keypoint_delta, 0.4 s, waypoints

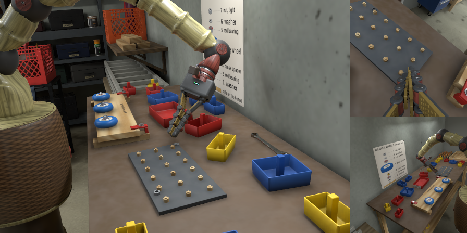R -26 335 884, -53 71 -46, -82 -29 49, 0. Base. Camera 387, -2 31 95, 100 7 0

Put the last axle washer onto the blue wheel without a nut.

R508516491501500500501500500 B500500500
